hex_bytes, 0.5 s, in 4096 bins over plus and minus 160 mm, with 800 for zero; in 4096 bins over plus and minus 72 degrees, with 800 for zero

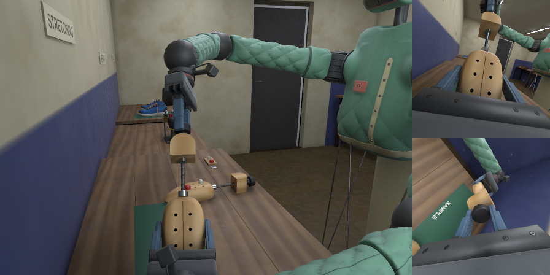R -57 150 630, 4 77 -63, -24 -61 -76, 36. L -49 318 495, -6 -22 97, 100 1 6, 85. Base. Camera 460, 0 26 97, 100 1 0

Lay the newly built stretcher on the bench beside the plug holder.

7FF8048017FA803E75C2780080080080080080051B800800800
